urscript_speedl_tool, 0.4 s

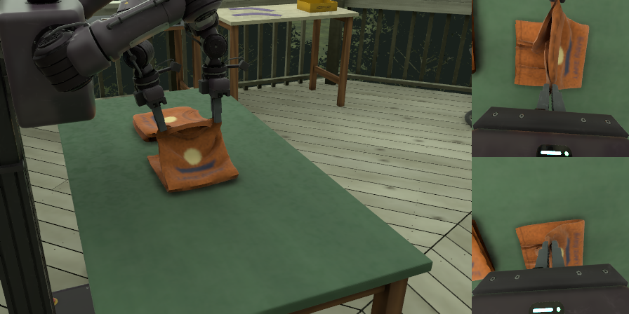R -54 515 1331, 3 100 -7, 38 -8 -92, 5. L -205 515 1266, 22 98 1, 39 -8 -92, 5. Base. Camera 664, 0 43 90, 100 0 0

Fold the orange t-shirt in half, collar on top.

speedl(in_tool([-0.004, -0.062, 0.063, -0.18, 0.00, -0.02]), a=5) # right
rq_move(245) # right
speedl(in_tool([-0.016, -0.063, 0.062, -0.17, 0.01, -0.04]), a=5) # left
rq_move(255) # left
set_base([0.000, 0.000, 0.000])
